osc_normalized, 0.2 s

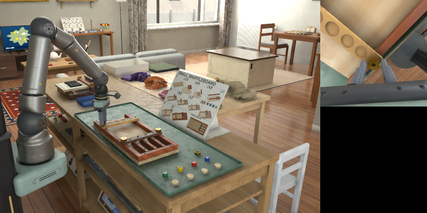R 414 -3 82, 0 0 -100, -87 -49 0, 33. Base. Camera -558 -1156 693, 73 59 -34, 63 -78 0

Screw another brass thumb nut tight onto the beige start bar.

[0.001, -0.002, 0.000, 0.001, -0.001, 0.622, 0.40, 0.000, 0.000, 0.000]
